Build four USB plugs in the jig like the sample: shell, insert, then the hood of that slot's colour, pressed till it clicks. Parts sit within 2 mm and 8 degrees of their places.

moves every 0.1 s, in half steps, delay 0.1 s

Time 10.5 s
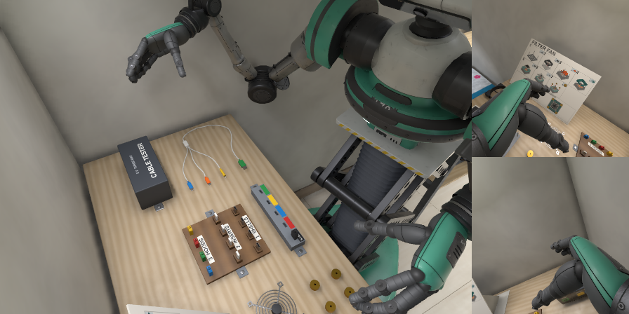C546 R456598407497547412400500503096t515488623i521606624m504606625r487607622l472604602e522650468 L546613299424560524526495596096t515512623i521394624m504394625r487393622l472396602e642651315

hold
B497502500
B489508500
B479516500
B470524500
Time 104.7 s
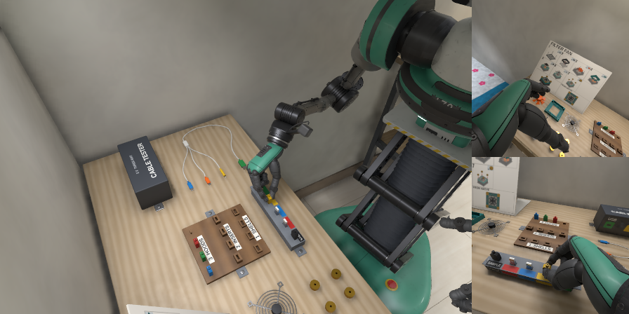C546 R520673375516585450408495462000t517540623i517556625m507545563r490543556l478541551e586662470 L580613300424560524527495596096t515512623i521394624m504394625r487393622l472396602e675651316

R500506500t500499500i500499500
R500504498i499501500
Rt500499500i499501500
Rt500499500i500501500
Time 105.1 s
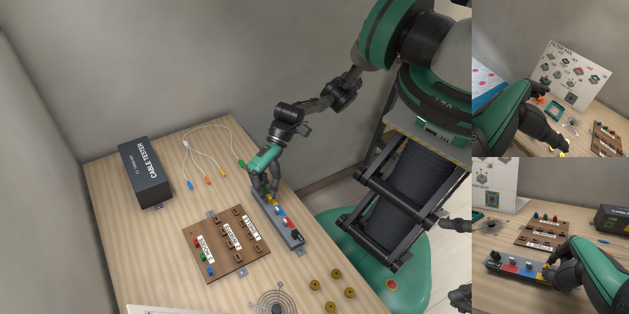C546 R520673375517586451408497462000t517538623i517559626m507545563r490543556l478541551e585663469 L579614299424560524527495596096t515512623i521394624m504394625r487393622l472396602e675651315

Rt500498500i500502500
Rt499492500i499506499m500498503r500498503l500500502
R500496500t498492501m500498505r500499503l500499503
R500478500i499504500m500499508r500498507l501498506
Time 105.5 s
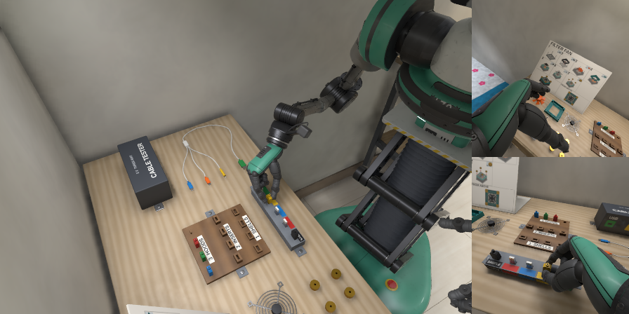C546 R520673375517586452408497462006t517533623i516563625m507544565r490542558l478541552e585663469 L579613299424560524527495596096t515512623i521394624m504394625r487393622l472396602e675651315

R493460497t499498501r500499505
R468460479m499500504r500500503l500500503
R438474460500500498500m499500502r500500502l500500502
R418488450m500500502r500500502l500500502
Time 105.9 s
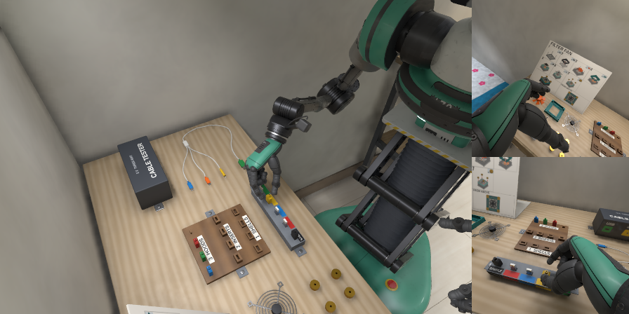C546 R516666372517586451408497462010t515529624i516565625m506543572r490541563l478540558e577662463 L580613300424560524526495596096t515512623i521394624m504394625r487393622l472396602e675651315

R413496445
R410500443m500501502r500500501
R410500443500502498500r500499501
R411500445
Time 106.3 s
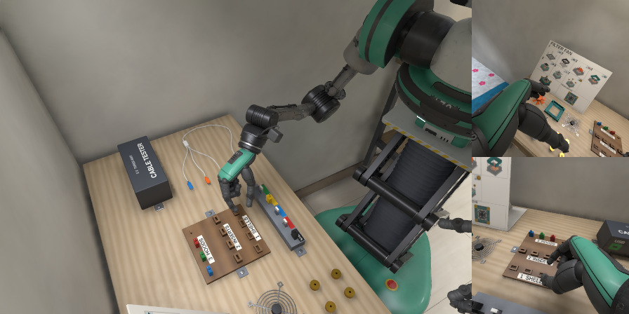C546 R497666361519585451408498462011t515529624i516565625m506543574r490541565l478539559e562658449 L579613299424560524526495596096t515512623i521394624m504394625r487393622l472396602e675651315

R412502443500500500500
R415506446500500500500
R424512453
R447526467
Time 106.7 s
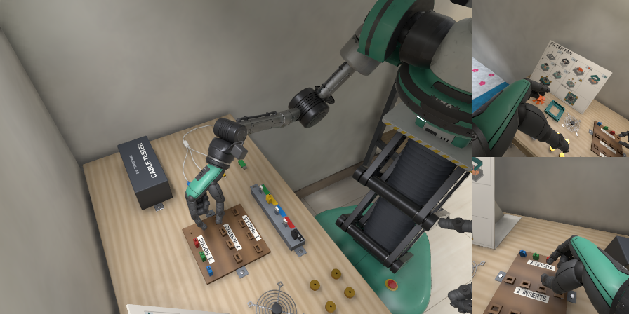C546 R479666349520585451408500462011t515529624i516565625m506544574r490540566l478539559e551649436 L579613299424560524526495596096t515512623i521394624m504394625r487393622l472396602e675651315

R470540481
R488542492
R498532498
R500518502
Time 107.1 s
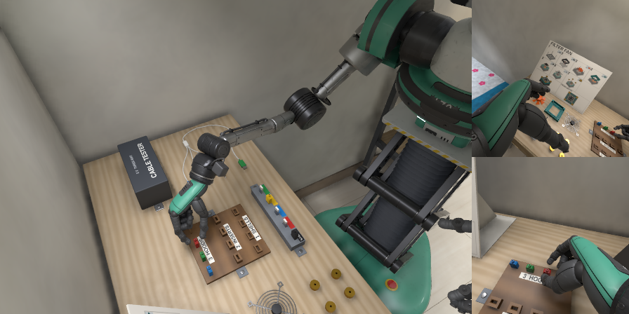C546 R473673345520585451408500462011t515529624i516565625m506544574r490540566l478539559e550647432 L579613299424560524526495596096t515512623i521394624m504394625r487393622l472396602e675651315

hold
hold
hold
R500502500t500503500i500498500
Rt500505500i500496500
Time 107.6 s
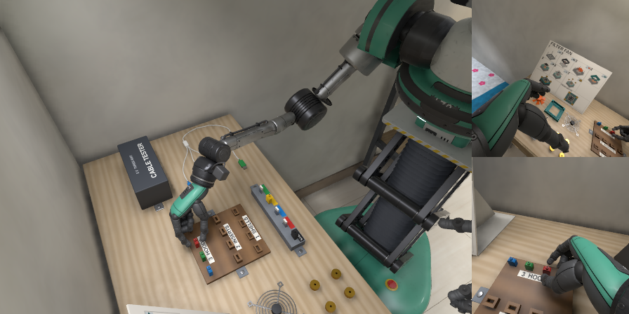C546 R473675346520585451407500462010t515530624i516565625m506544574r490540566l478539559e550648433 L579613299424560524527495596096t515512623i521394624m504394625r487393622l472396602e675651315

R502502500i500496500
Rt500504500i500495500
Rt499504500i500495500
R500500500t499504500i500495500
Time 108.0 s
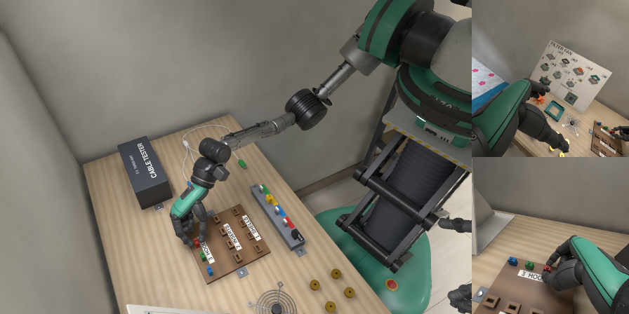C546 R473676346520585451407500462001t515535624i516559626m506544574r490540566l478539559e551648433 L579613299424560524527495596096t515512623i521394624m504394625r487393622l472396602e675651315

Rt500504499i500496499m500500499
Rt501508497i501492497m500500497r500500497l501500498
Rt501508497
Rt501508497i501492497m500500497r500500497l501500497
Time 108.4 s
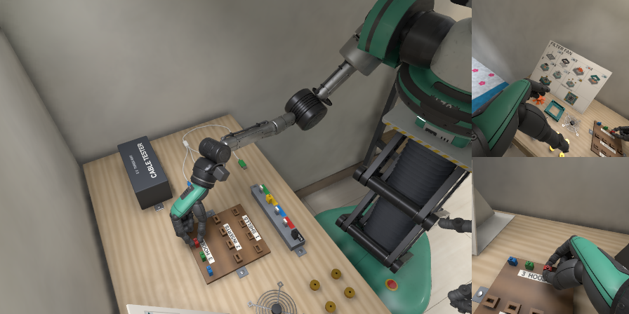C546 R473676346520585451407500462000t515537624i516557625m506544572r490540564l479539558e551648433 L579613299424560524527495596096t515512623i521394624m504394625r487393622l472396602e675651315

R500498500t501508498m500500497r500500497
R500490500i501493498m500500497r500500497l501500498
R500478500m500500497r500500497l500500498
R500464502
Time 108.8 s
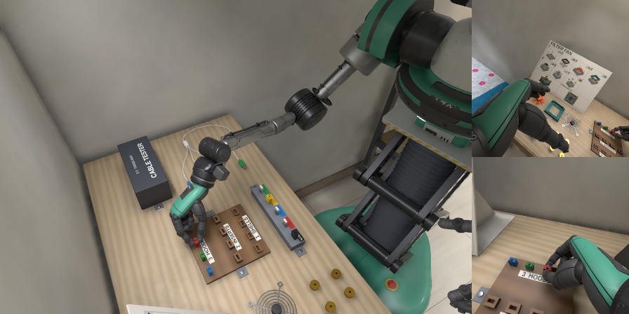C546 R473674345520585451407500462000t515538624i516557625m506544569r490540561l479540555e550648433 L579613299424560524527495596096t515512623i521394624m504394625r487393622l472396602e675651315

R509456503m500500497r500501497l500500498
R532460506
R559472512i501492497m500500497r500501498l500501498
R580486516
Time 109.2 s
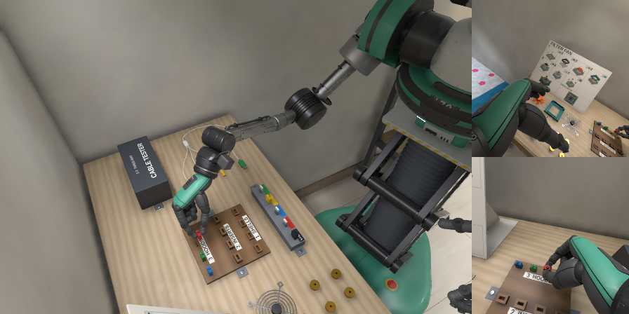C546 R479666347519585451407499463000t515538624i516557625m506544565r490541558l479540553e552650436 L579613299424560524527495596096t515512623i521394624m504394625r487393622l472396602e675651315

R593494518500500498500m500500497r500501499
R599500519
R603502520m500501499r499501499l500501499
R603502520
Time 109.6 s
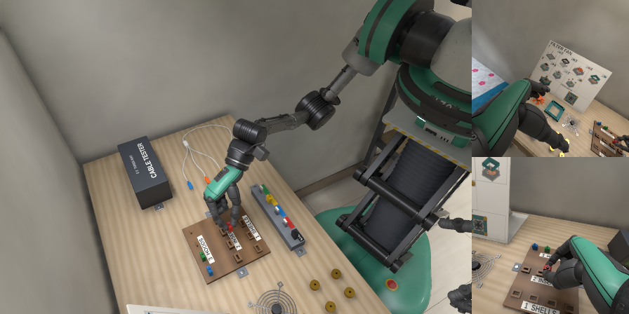C546 R499665351519585451407499463000t515538624i516557625m507545563r490541557l478541552e563658444 L579613299424560524527495596096t515512623i521394624m504394625r487393622l472396602e675651315

R603502520
R603502520r500502499
R599502519
R582502516
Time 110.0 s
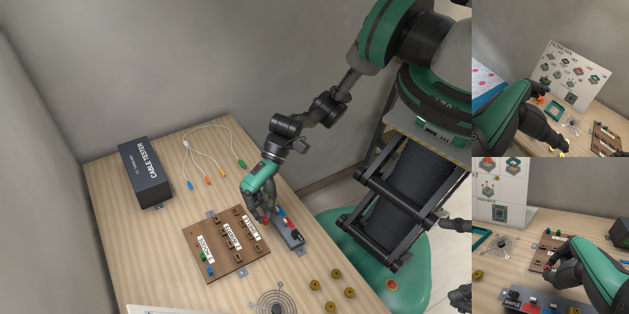C546 R520666355519585451407499463000t515538624i516557625m507545563r490543556l478542551e576664452 L579613299424560524527495596096t515512623i521394624m504394625r487393622l472396602e675651315

R559502512
R534502506
hold
hold
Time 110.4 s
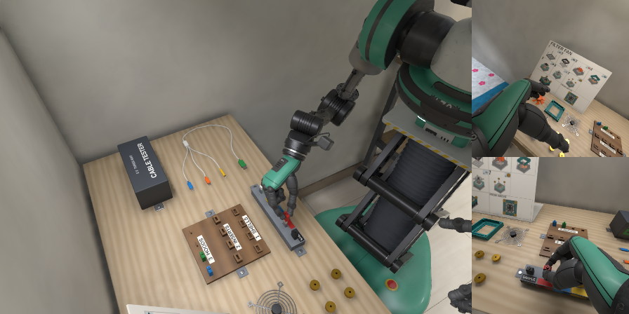C546 R529666357519585451407500463000t515538624i516557625m507545563r490543556l478542551e581665455 L579613299424560524527495596096t515512623i521394624m504394625r487393622l472396602e675651315

hold
R500504500500498500500
R502506500500496500500
R502510500
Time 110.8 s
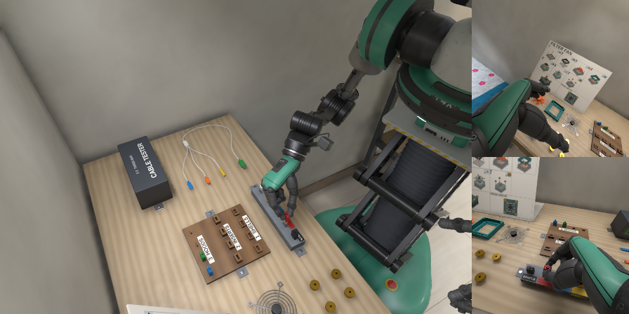C546 R529667357520585451408500461000t515538624i516557625m507545563r490543556l478542551e581665455 L579613299424560524527495596096t515512623i521394624m504394625r487393622l472396602e675651315

R500510500
R500514500
R500516500
R500518502
